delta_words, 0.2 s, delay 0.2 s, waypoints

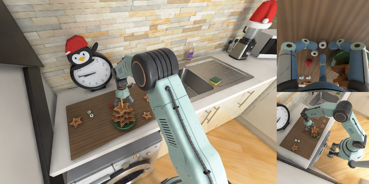R -102 599 531, 0 100 -1, 25 -1 -97, 32, tips 0 -24 133, 21 12 133, -21 12 133. Base. Camera 1539, 0 68 74, 100 0 0

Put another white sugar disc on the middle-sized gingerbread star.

R left 1 down 20 tipaway 0 close 1t500500500i500500500m500500500 B500501500
